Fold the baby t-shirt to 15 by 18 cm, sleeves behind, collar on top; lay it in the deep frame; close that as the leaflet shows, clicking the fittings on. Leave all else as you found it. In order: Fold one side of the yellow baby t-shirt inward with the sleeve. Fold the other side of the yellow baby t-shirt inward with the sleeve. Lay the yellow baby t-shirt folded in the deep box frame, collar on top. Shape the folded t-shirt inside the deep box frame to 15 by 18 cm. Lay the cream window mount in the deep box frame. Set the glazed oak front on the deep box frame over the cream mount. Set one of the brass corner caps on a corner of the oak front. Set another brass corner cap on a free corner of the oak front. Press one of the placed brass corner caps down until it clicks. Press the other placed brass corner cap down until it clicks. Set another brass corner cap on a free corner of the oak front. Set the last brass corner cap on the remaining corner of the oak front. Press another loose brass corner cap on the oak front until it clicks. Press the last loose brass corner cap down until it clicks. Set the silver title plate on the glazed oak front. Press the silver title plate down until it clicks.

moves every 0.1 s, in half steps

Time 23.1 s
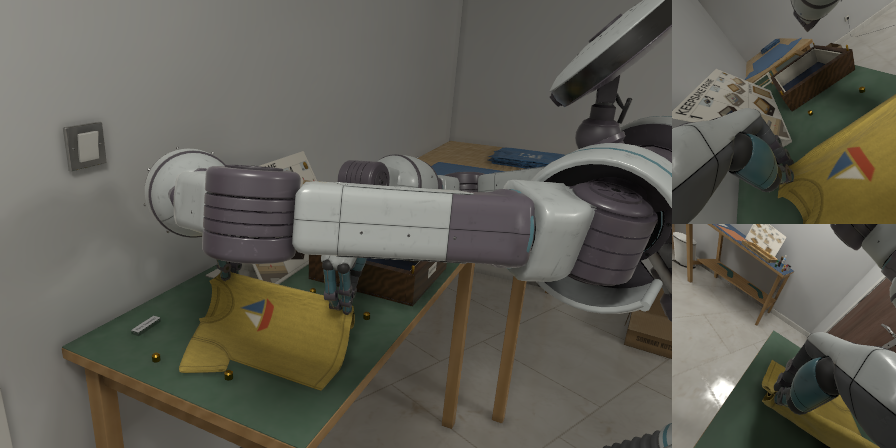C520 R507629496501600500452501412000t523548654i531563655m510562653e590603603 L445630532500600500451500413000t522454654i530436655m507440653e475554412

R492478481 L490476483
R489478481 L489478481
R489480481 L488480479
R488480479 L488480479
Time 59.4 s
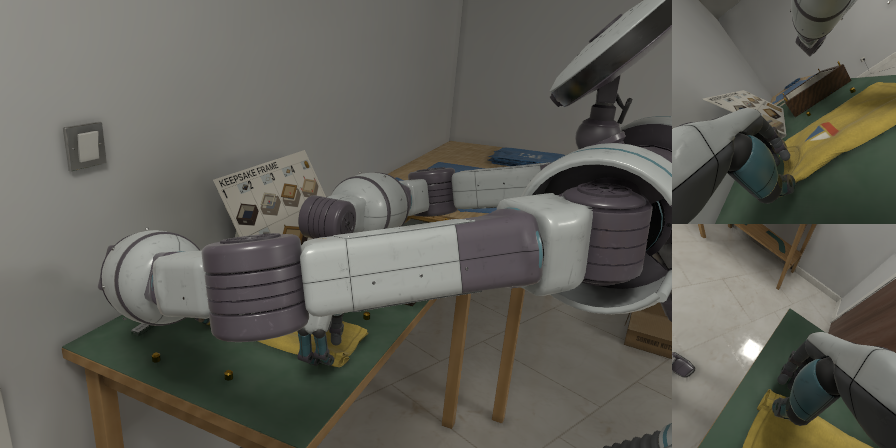C520 R501645482519592534455539419025t521535654i530580655m506581655e564595579 L438647517519592534456539419025t521465653i530420654m506419654e478571397

R499470508487506509500 L500468493486494505500
R500470514489508508500 L503470493486492505500
R502470520489508508500e528498536 L505468494486492505500
R505470528487508509500 L509468496485494506500
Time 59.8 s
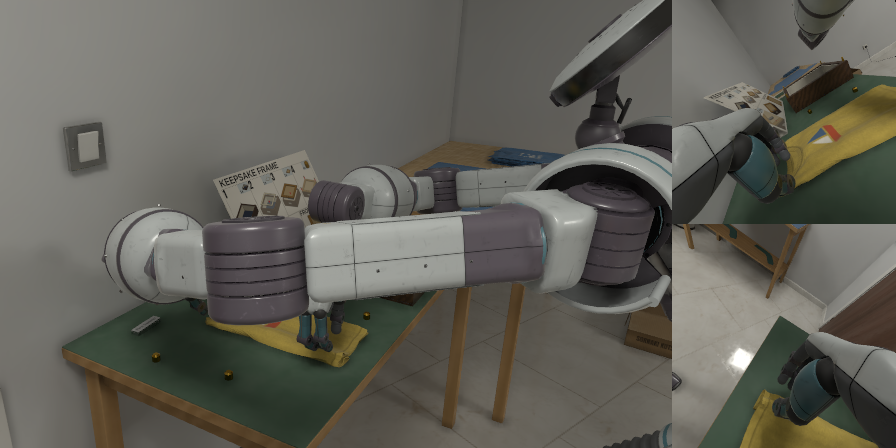C520 R501639484514596525450529418025t521535654i530580655m506581655e569596585 L437641515514596526458529414025t521465653i530420654m506419654e479564394

R507472531487506509500 L509470496486494505500
R505482524 L506480498491496504500
R501492509 L503492498496498501500
hold
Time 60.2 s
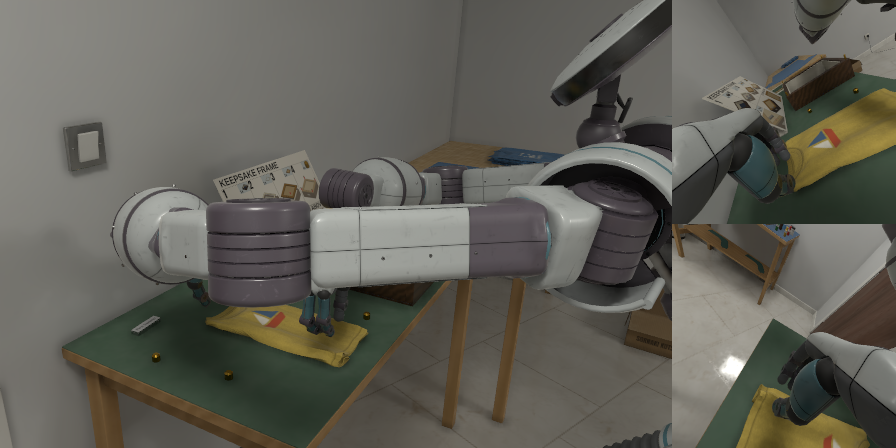C520 R502634489510598518446520418025t521535654i530580655m506581655e574596591 L439635514509598518460520411025t521465653i530420654m506419654e480559393

R499502498
hold
R502498513500506503500t500498500i500503500m500503500 L505496497500494500500t500505500i500495500m500495500
R503494532496516505500t500494500i500506500m500506500 L514492488499484498500t500508500i500491500m500492500
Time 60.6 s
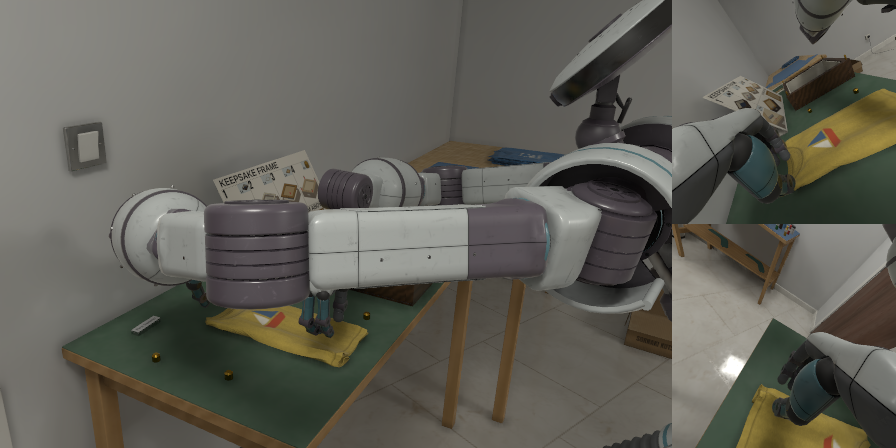C520 R501634489510598518445520419026t521535654i530581655m506581655e574596591 L439636514510598518462520410026t521465653i530419654m506418654e480559392

R503490547494524509500t500491500i500509500m500509500 L521488481499476498500t500511500i500489500m500489500
R502490552494528509500t500489500i500510500m500510500 L525486480498474497500t500509500i500491500m500491500
R501492550494528509500 L526488482498474497500m500495500
R500496549493528507500 L525492483498474497500
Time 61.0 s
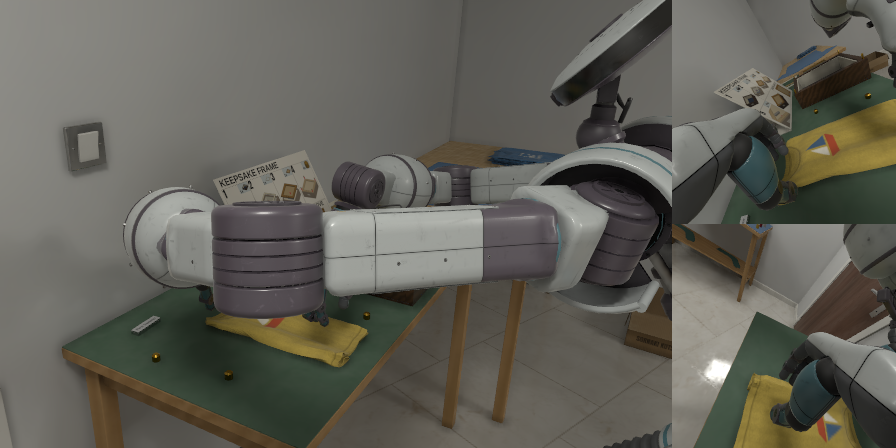C520 R502633497507599513432514428045t521525654i530591655m506591655e583598599 L443633510509598518476520405047t521476653i530408654m506408654e484556382

R498496546493526507500 L523494484498474497500
R497496544496526508500 L523494484496472498500
R494496541496528508500e534504525 L525496483496472498500
R493500539494528509500e535508522 L526498484496474498500
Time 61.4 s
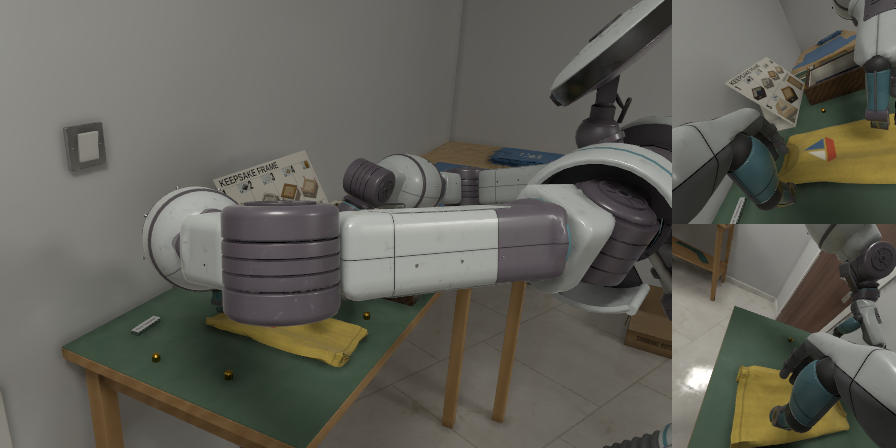C520 R501632507503600507417507444050t521523654i530593655m506593655e591600605 L448632506507598517498517401050t521477653i530407654m506407654e488553374

R491500536494528509500 L526500484498474497500
R489502532494526509500 L525500487499474498500
R487500526495526506500 L525500487499474498500
R485500523495528506500 L527500486498474497500
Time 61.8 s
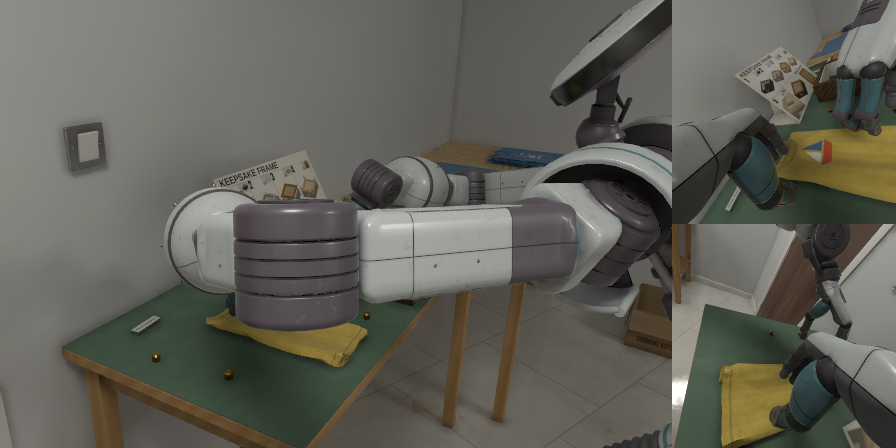C520 R498632514498600502408499461050t521523654i530593655m506593655e597603608 L453632503505599517516516403050t521477653i530407654m506407654e492551368

R483504522493528505500 L529504489498472497500
R482508523493528505500 L530508494498472497500
R482512523493528505500 L532512497498472497500
R481516521492528503500 L533516499498472497500
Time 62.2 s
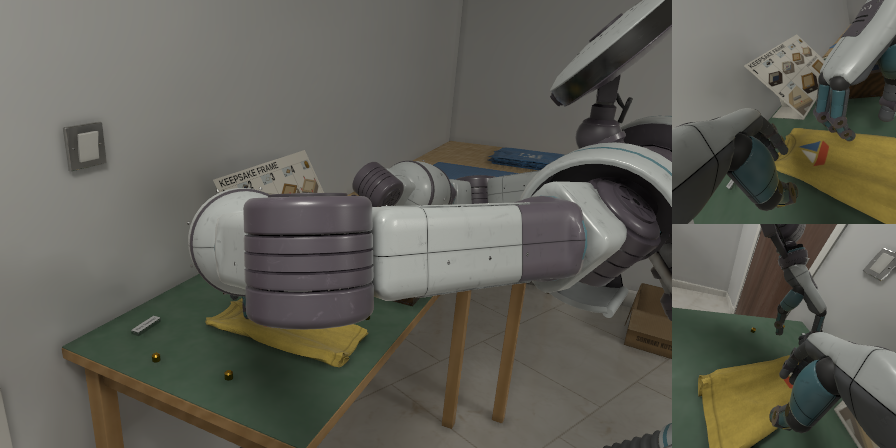C520 R495633518496600498403495478050t521523654i530593655m506593655e599607607 L458633502504599516533514407050t521477653i530407654m506407654e495548364

R479520519492528503500e505520494 L534522500498472497500
R478522518495528503500 L534524503498472497500
R478526518495528503500 L535526507499472496500
R478528518492528503500 L536528509500472497500
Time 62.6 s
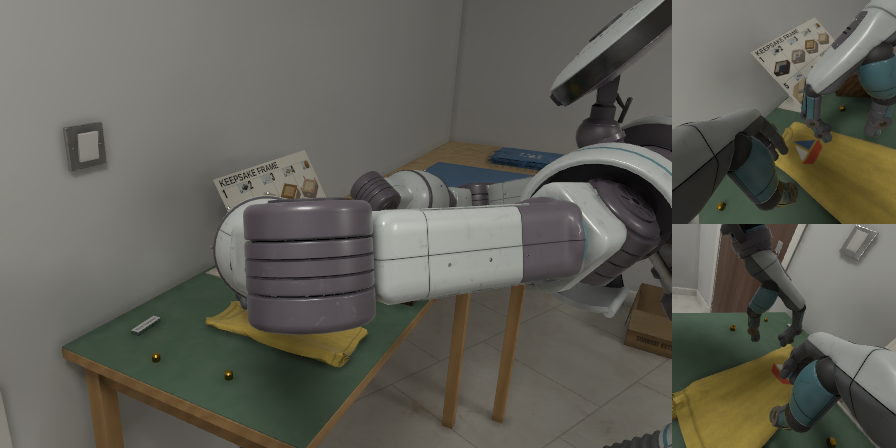C520 R490637522493600494400493500050t521523654i530593655m506593655e600612606 L466638502503599515553511416050t521477653i530407654m506407654e495550364

R478530518492528503500 L539530510499472498500
R478532518492528503500 L540532511499472498500
R482524513495522503500 L531526510500478497500
R490514507
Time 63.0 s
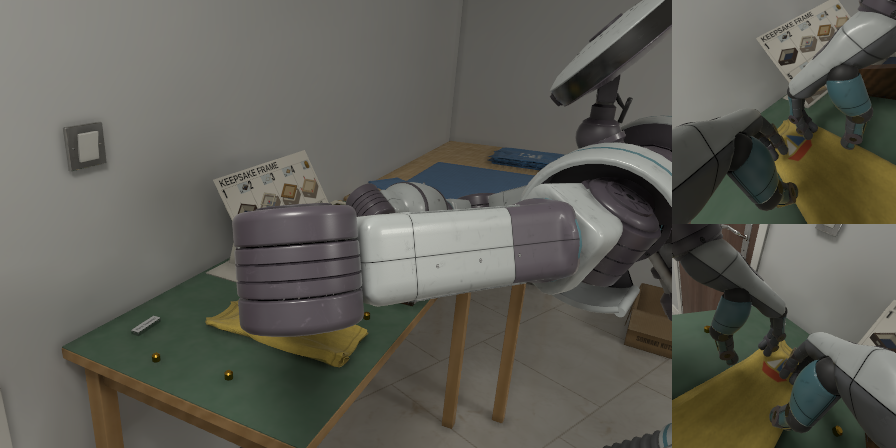C520 R486643525489599490402492519050t521523654i530593655m506593655e601619603 L473644504502599515568510427050t521477653i530407654m506407654e492552368

hold
hold
L500500500
L501502502
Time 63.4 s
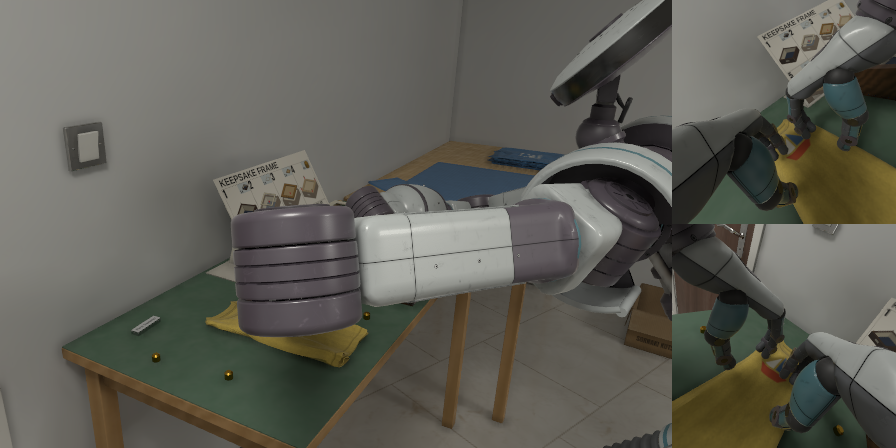C520 R485644525489599490402491520050t521523654i530593655m506593655e601619602 L474644504502599516568510428050t521477653i530407654m506407654e492552368

R500506503 L502508503497500500500
R501512504500500497500 L502514503496500498500
R501518504499498496500 L503518505498500497500
R501516504e502498503 L505518504498500497500
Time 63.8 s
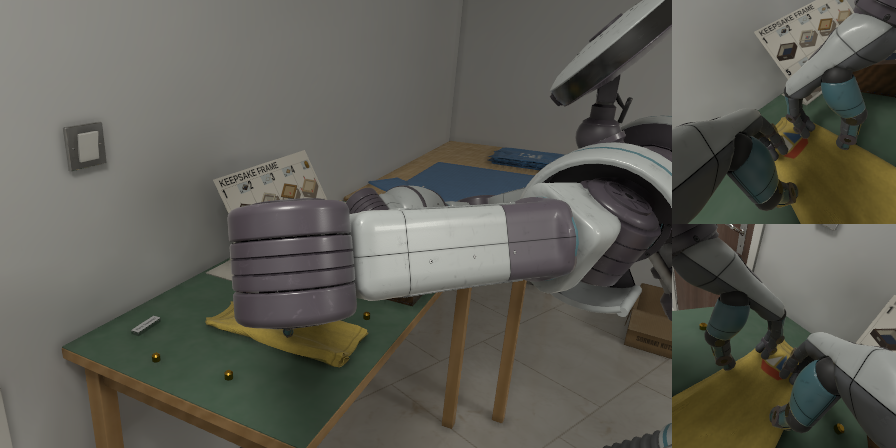C520 R486645526490599490402492520050t521523654i530593655m506593655e601620602 L474646505503599514569508428050t521477653i530407654m506407654e490552370

R501516504499500498500 L505518504498500497500
R501514504499500498500 L505516504
L503510505499500498500
hold
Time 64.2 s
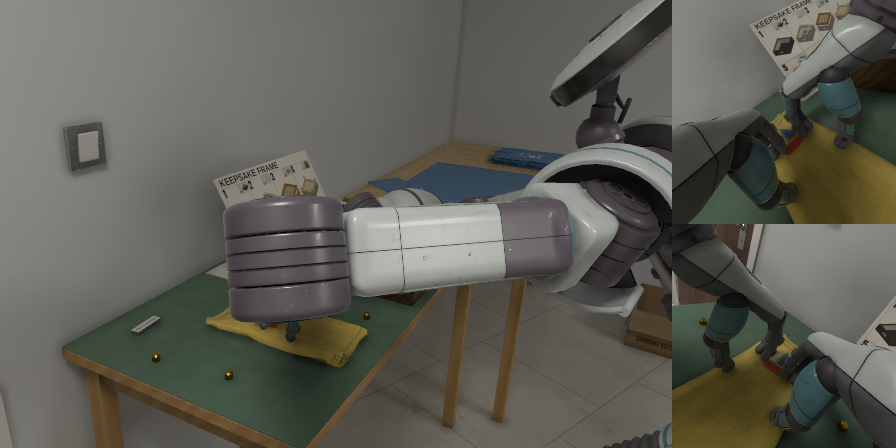C520 R486649527492599489402494519050t521523654i530593655m506593655e602620603 L476650506505599513569506428050t521477653i530407654m506407654e489552373

hold
hold
R500502500
R500506500 L499504498
R500510500 L499508498
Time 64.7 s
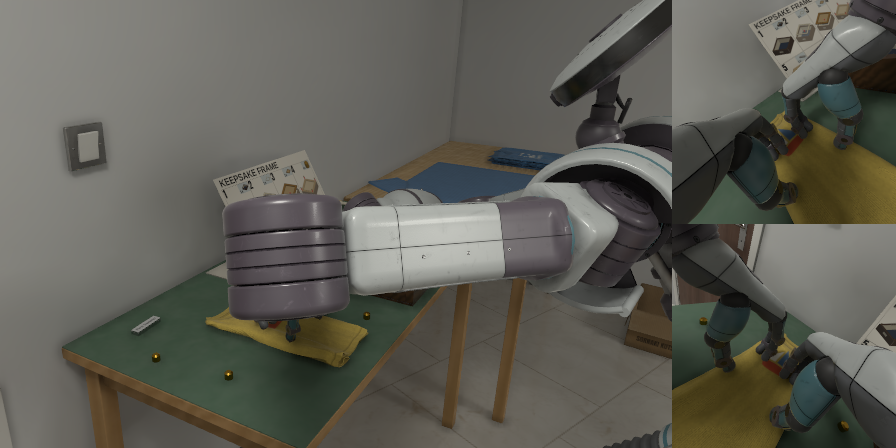C520 R486649527491599489402494519050t521523654i530593655m506593655e602620603 L476650506505599513569506428050t521477653i530407654m506407654e489552373

R500510500 L500512500
R500510500499500498500 L500510500
R500510500 L500510500
R500512500 L499510498
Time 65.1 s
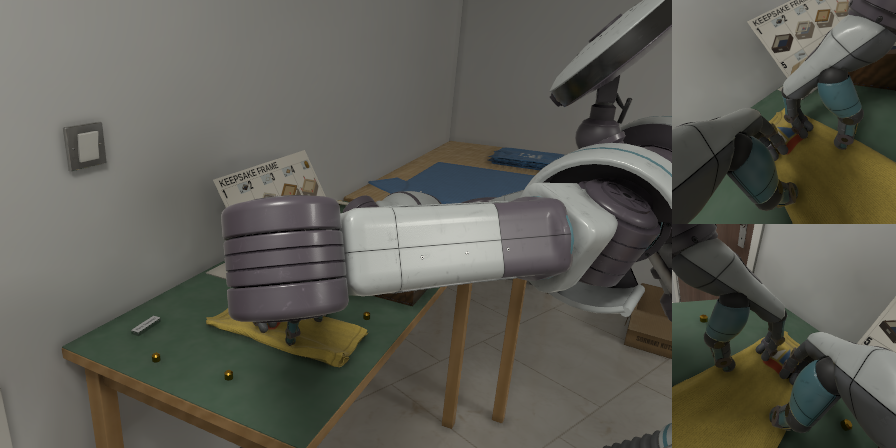C520 R486651527492599489402495519050t521523654i530593655m506593655e602621602 L475652505505599512569506427050t521477653i530407654m506407654e489553373

R500512500 L500512500
R501512502t500500499 L500512500
R500500500 L500498500
Lt500501501
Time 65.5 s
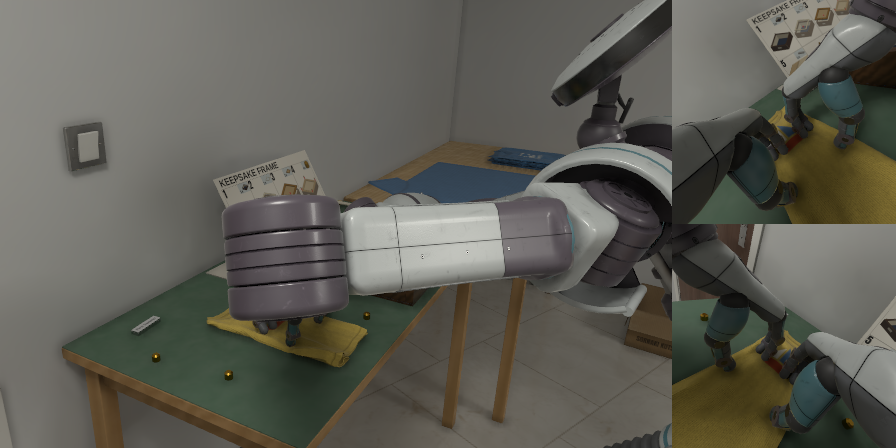C520 R486651527492599489402495519049t522523653i530593655m506593655e603622602 L476653505505599512569505427049t521477653i530407654m506407654e488553374

hold
hold
hold
Rt500500501 L500502500
